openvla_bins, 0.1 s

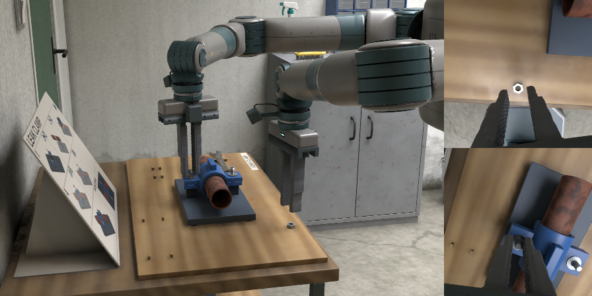R -73 49 1387, 1 96 29, 92 -13 38, 16. L 145 115 1263, 0 96 29, -38 -27 88, 29. Base. Camera 1342, -1 -96 -29

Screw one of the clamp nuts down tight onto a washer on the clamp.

128 128 128 129 169 140 0 128 128 128 128 128 128 57 128 128 128
